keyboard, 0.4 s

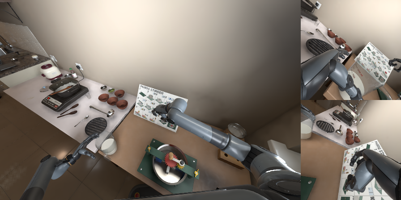R 62 595 405, -1 100 0, -70 -1 72, 15, tips 17 25 107, 26 69 109, 6 44 75, -13 40 67. L -362 700 252, 96 19 21, 21 1 -98, 96, tips 17 31 112, 31 -123 112, 6 -124 113, -20 -124 110. Base. Head -4 46. Camera 798, 0 72 70, 100 0 0

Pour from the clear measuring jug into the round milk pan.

L> d36 f4 w7 thumb 0 0 2 index 0 1 1 middle 0 3 3
